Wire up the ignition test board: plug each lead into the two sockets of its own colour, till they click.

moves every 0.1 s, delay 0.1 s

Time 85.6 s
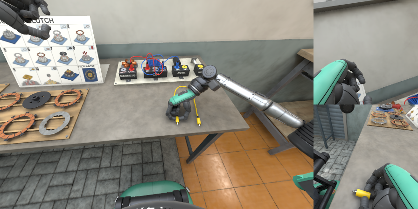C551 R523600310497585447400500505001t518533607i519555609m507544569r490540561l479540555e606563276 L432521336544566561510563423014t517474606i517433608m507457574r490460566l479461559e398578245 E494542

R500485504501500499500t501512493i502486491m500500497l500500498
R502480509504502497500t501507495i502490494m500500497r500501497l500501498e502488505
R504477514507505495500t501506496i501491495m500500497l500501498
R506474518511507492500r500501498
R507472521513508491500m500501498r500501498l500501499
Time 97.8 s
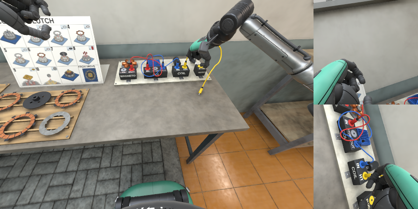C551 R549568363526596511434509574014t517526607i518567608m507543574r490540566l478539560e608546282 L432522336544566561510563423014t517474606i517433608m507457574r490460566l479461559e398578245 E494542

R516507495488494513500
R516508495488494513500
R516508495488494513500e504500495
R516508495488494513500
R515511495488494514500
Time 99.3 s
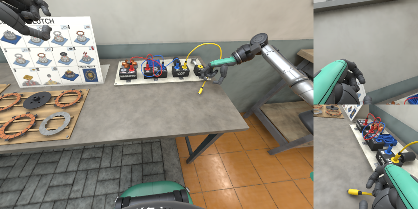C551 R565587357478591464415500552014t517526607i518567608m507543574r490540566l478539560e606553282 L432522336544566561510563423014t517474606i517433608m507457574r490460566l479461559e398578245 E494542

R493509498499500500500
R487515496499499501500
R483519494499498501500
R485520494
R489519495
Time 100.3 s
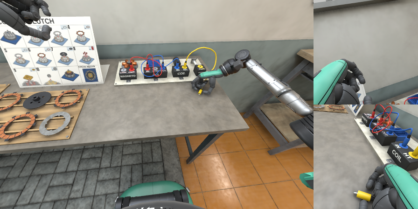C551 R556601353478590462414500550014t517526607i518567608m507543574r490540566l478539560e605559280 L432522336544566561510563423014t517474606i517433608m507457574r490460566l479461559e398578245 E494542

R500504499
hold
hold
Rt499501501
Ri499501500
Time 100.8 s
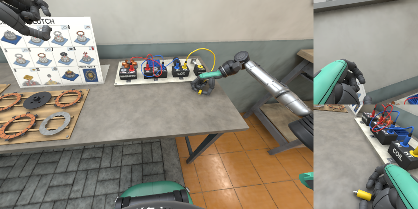C551 R556602353478590463414500550014t518526606i518567608m507543574r490540566l478539560e605559280 L432522336544566561511563423014t517474606i517433608m507457574r490460566l479461559e398578245 E494542

Rt500502501i500497500
R501503499t500505500i500495500
R501502499
R501502499i501495500
Ri500495500
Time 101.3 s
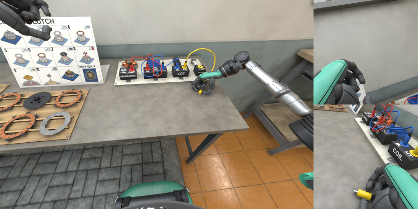C551 R557602353478590463414500550008t518530606i518563608m507543574r490540566l478539560e605559280 L432522336544566561511563423014t517474606i517433608m507457574r490460566l479461559e398578245 E494542

Rt499502500
Rt499502500i500495500
Rt499503500i500495500
Rt500499500i501495500
Rt500503499i501497498r500500499
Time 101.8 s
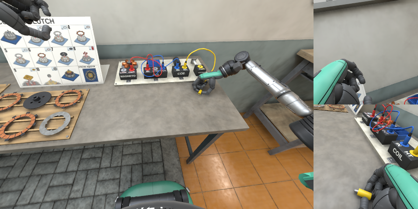C551 R557602353478590463414500550003t518532606i518557608m507543574r490540566l478539560e605559280 L432522336544566561511564423014t517474606i517433608m507457574r490460566l479461559e398578245 E494542

Rt501510496i502491495m500500498r500500497l501500498
Rt501517492i503486491m500500497
Rt501517491i503485490m500500497r500500497l501500497
Rm500500497r500500497
Rt501517492i503485491m500500497r500500497l501500498
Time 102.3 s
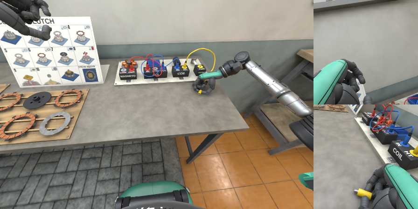C551 R557602353478590463414500550001t518534605i519556607m507543571r490540563l479540557e605559279 L432522336544566561510563423014t517474606i517433608m507457574r490460566l479461559e398578245 E494542

R500499499m500500497r500500497l500500498
R500496499m500500497r500500497l500500498
R500492498t502514492i503486491m500500497l500500498
R501486497t502510495i502490494m500500497r500501497l500501498e506493499
R501482496501500499500t501507497i501492496m500500497l500501498
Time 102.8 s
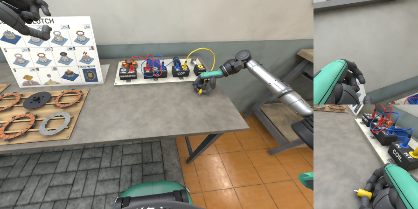C551 R557599352478590463414500550000t517535606i519556608m507544566r490540559l479540554e606559279 L432522336544566561510563423014t517474606i517433608m507457574r490460566l479461559e398578245 E494542

R501479498503500498500l500501498
R502475501507499496500t501507496m500501498r500501499l500501498
R503471504511499494500
R503467507514500492500
R503466508515500491500r499501499
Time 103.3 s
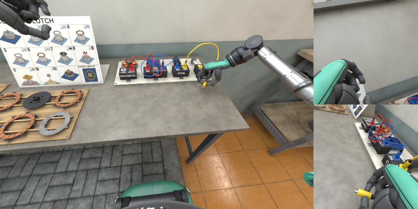C551 R558585354487596477413500550001t518534606i518557608m507545563r490541557l478541551e611552276 L432522336544566561510563423014t517474606i517433608m507457574r490460566l479461559e398578245 E494542

R504467508516499491500
R503470509516499491500
R503477512516500491500
R503486515516500491500
R503494517516499491500
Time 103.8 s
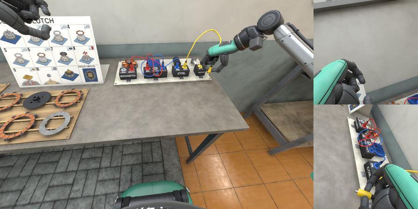C551 R561571361503600507413499549001t518534606i518557608m507545563r490542556l478541551e614547275 L432522336544566561510563423014t517474606i517433608m507457574r490460566l479461559e398578245 E494542

R503499518516499491500
R503501519516500491500
R504501519516500491500e503498497
R504501519516499491500
R503501519517499491500t501508496i502491494r500501500
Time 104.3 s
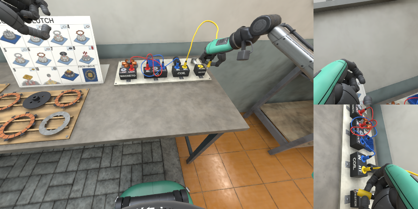C551 R563571371518593533412499548001t518534606i518557608m507545563r490542556l478541551e614547275 L432521336544566561510563423014t517474606i517433608m507457574r490460566l479461559e398578245 E494542

R502502519517499491500t501507497i502492495
R503502519516500491500t501508496
R503502519516500491500t501510495i502490494
R503504520516500491500t501512494i502488492
R502507521515499492500t501513493i502487491
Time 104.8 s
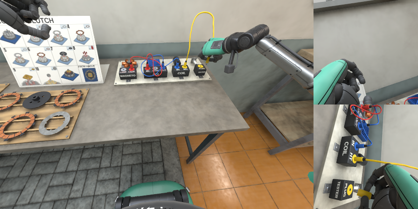C551 R565572384532572562412500547001t518534606i519556608m507545563r490543556l478541551e614550274 L432521336544566561510563423014t517474606i517433608m507457574r490460566l479461559e398578245 E494542

R501511521514499492500t502515492i503485490
R499514520513500492500t502516491i503484490
R498515519512500493500
R498512514509499495500
R499508508505500497500
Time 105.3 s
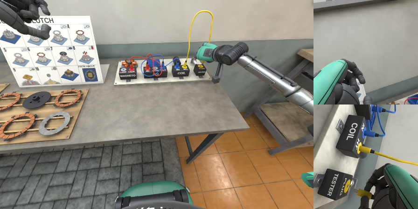C551 R564578395539552576411500545001t518534606i519556608m507545563r490543556l478541551e610556276 L432521336544566561510563423014t517474606i517433608m507457574r490460566l479461559e398578245 E494542

R499503503503500499500t502515492i503486491r500501499
R500501501t501510495i502490494m500501499
Rt501507497i502492496
hold
Ri500492495
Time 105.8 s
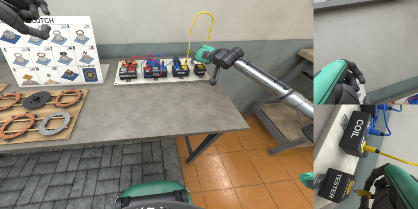C551 R564579396539550577411500545002t518534606i520556608m507545562r490543556l478541551e609557276 L432521336544566561510563423014t517474606i517433608m507457574r490460566l479461559e398578245 E494542

hold
hold
hold
hold
hold
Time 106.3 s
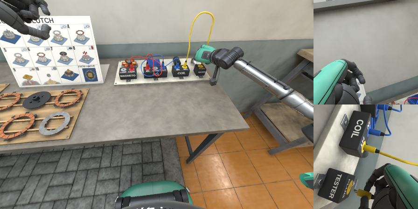C551 R564579396539550577411500545002t518534606i519556608m507546562r490543556l478541551e609557276 L432521336544566561510563423014t517474606i517433608m507457574r490460566l479461559e398578245 E494542

R499500498501500502500
R498501497502500504500
R499503498
hold
R499502500500500501500
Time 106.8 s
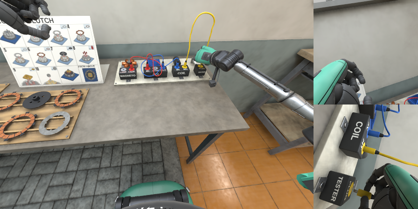C551 R564579396538550578411496545002t518534606i519556608m507546562r490543556l478541551e610558275 L432521336544566561510563423014t517474606i517433608m507457574r490460566l479461559e398578245 E494542

R499502500
R500504500
R501505499501500501500
hold
hold
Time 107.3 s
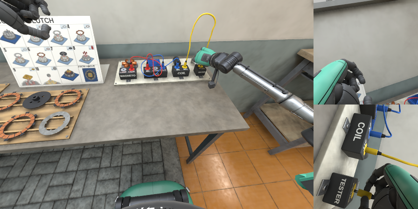C551 R564581395537550579411494545002t518534606i519557608m507546562r490543556l478541551e610559275 L432521336544566561510563423014t517474606i517433608m507457574r490460566l479461559e398578245 E494542

R500501500t501509495i501490494m500500501
Rt501507497i501492496
Rt502509496i502491495
R500501500t502512494i502488493
R500503499500500501500t502513493i502487491
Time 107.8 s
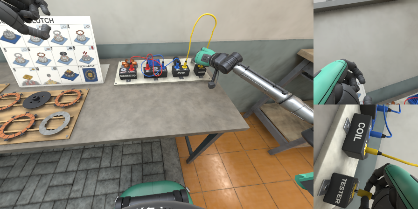C551 R564581396537550579411494545002t518534606i521557608m507546563r490543556l478541551e610559275 L432521336544566561510563423014t517474606i517433608m507457574r490460566l479461559e398578245 E494542

R500506498501500503500t502515492i501485490
R501509497501500503500t502517491i498483489
R501509497502500503500
R501507499501500502500t504517491
Ri504483489
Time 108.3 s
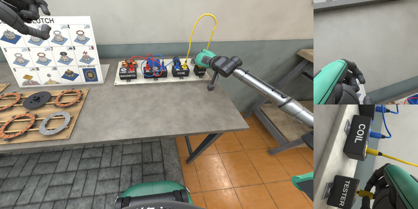C551 R564583395534549580412488545001t515535606i518557608m507546563r490543556l478541551e610561273 L432521336544566561510564424014t517474606i517433608m507457574r490460566l479461559e398578246 E494542

hold
hold
hold
hold
hold
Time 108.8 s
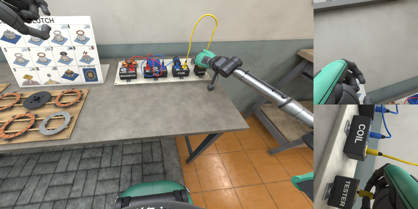C551 R564583395534549580412488545001t515535606i518557608m507546563r490543556l478541551e610560273 L432521336544566561511564423014t517474606i517433608m507457574r490460566l479461559e398578246 E494542

hold
hold
R500509500499500498500
R500511501498500497500t505522486i505478484
R500514501t506524485i506477483
R501516501
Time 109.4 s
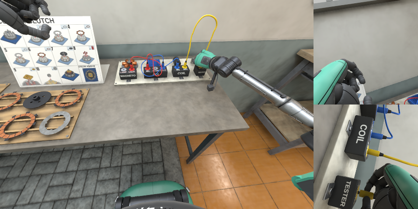C551 R563583395535549580411490545001t514535605i518557608m507546563r490543556l478541551e610561274 L432521336544566561511564424014t517474606i517433608m507457574r490460566l479461559e398578246 E494542

R501516500i506477482
R501512500
hold
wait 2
R500508500498500499500
R500503500498500498500
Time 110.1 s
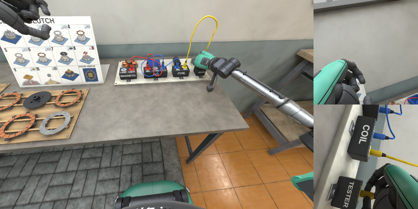C551 R564584395535549580411490545001t514535606i518557608m507546563r490543556l478541551e610561274 L432521336544566561511564424014t517474606i517433608m507457574r490460566l479461559e398578246 E494542

R500499501498500497500
R500496501498500497500
R500496501
R500496500t505521487i505479486m500500499l500501500
Ri504480486
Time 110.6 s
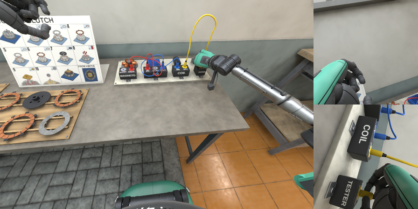C551 R563584395537551578411495545001t516535606i518556608m507546563r490543556l478541551e609559274 L432521336544566561510563423014t517474606i517433608m507457574r490460566l479461559e398578245 E494542

Rt505523485i505478484
Rt505525483i506477482
hold
Rm500500501
hold
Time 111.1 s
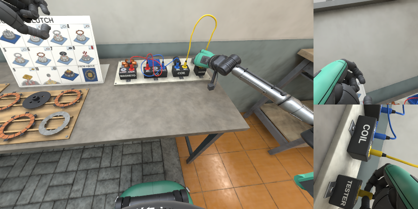C551 R563584395537550578411495545001t516535606i518556608m507546562r490543556l478542551e609559274 L432521336544566561510563423014t517474606i517433608m507457574r490460566l479461559e398578245 E494542

hold
Rt504524484i505478483
R500498500t502512494i503488493
R500499500t500499500i500499500
Ri500501500
Rt500498500i500502500
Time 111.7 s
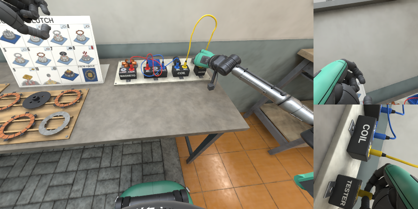C551 R563583395537550578411495545002t517534607i518557609m507546563r490543556l478542551e609559274 L432521336544566561510563423014t517474606i517433608m507457574r490460566l479461559e398578245 E494542

R500501500t500498499i500502499
Rt499497499i499503499
R499500497t499491501i498510499m500499504r500499502l500499501
R497497494t500489501i499511499m500499506r500498506l501497503
R495492489t500494500m500500506r500498504l501497506
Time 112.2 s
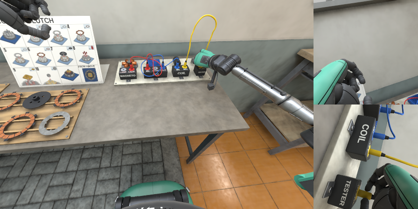C551 R563583394537550578411495545013t516527607i517565608m507545565r490543557l478542551e610559274 L432521336544566561510563423014t517474606i517433608m507457574r490460566l479461559e398578245 E494542

R493489485m500500506r500498507l501499504
R492486480m500499505l500500502
R494484474499501500500m499499504r500499505l500500502
R496484466497500501500r500500502
R499483460497500501500m500500501r500500501
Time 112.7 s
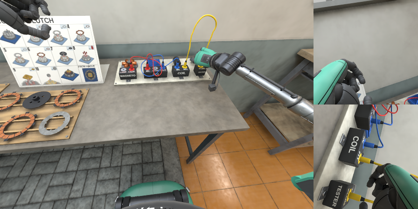C551 R560577385537551578411495546019t516523606i517570607m507544573r490540565l478540556e614557270 L432521336544566561510563423014t517474606i517433608m507457574r490460566l479461559e398578245 E494542

R502484456496500502500r500500501l501500502
R504486455495500502500t501501500
R510495457494500503500
R517504461494500503500l500500501
R523512466493500503500
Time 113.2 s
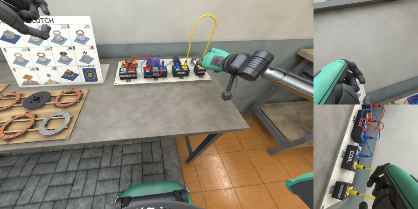C551 R562570362535558574411495546018t517524606i517570607m506544574r490540566l479539559e625543256 L432521336544566561510563423014t517474606i517433608m507457574r490460566l479461559e398578245 E494542

R525516471493500503500
R520514479494500503500
R513509487496500502500
R506505494
hold
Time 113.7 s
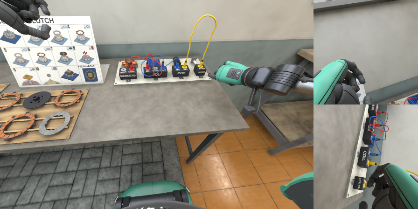C551 R573577349532566568411496546018t517524606i517570607m506544574r490540566l478539559e630523242 L432521336544566561510563423014t517474606i517433608m507457574r490460566l479461559e398578245 E494542

hold
hold
hold
hold
hold
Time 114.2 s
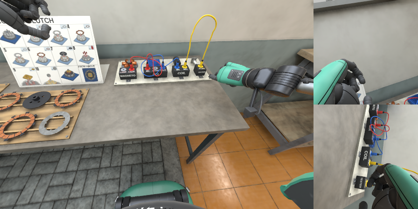C551 R573577348532567567411496546018t517524606i517570607m506544574r490540566l478539559e629522242 L432521336544566561510563423014t517474606i517433608m507457574r490460566l479461559e398578245 E494542

hold
hold
hold
hold
hold
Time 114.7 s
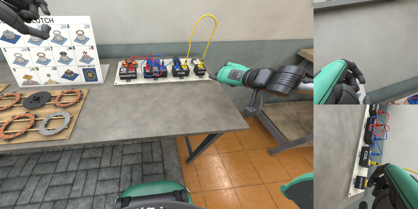C551 R573578348532567567411496546018t517524606i517570607m506544574r490540566l478539559e630522242 L432521336544566561510563423014t517474606i517433608m507457574r490460566l479461559e398578245 E494542

done
